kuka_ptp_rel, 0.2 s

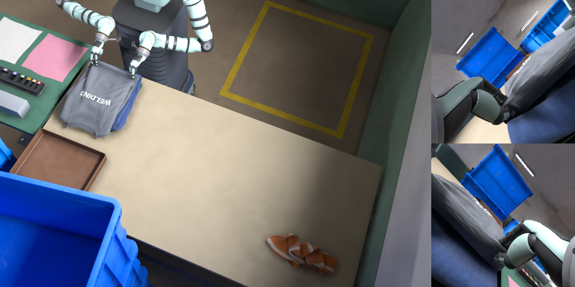R joints 27 37 -65 126 1 -101 111, 409 -100 902, 50 0 -87, 87 -1 50, 3, tips 8 24 104, 18 39 104, 2 41 107. L joints 15 31 -52 126 -7 -88 92, 410 105 903, 50 -1 -86, -86 1 -50, 2, tips 15 -25 104, 18 -40 105, 3 -39 106. Torso joints 304. Base. Camera 1510 888 2671, -45 -13 -88, -37 93 5

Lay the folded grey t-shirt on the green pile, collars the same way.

R: PTP_REL {A1 -0.52, A2 -0.03, A3 -0.39, A4 0.11, A5 -0.72, A6 -0.06, A7 0.23}
R: GRIP(0.0)
L: PTP_REL {A1 -0.57, A2 0.00, A3 -0.51, A4 -0.07, A5 -0.98, A6 0.27, A7 0.37}
L: GRIP(0.1)
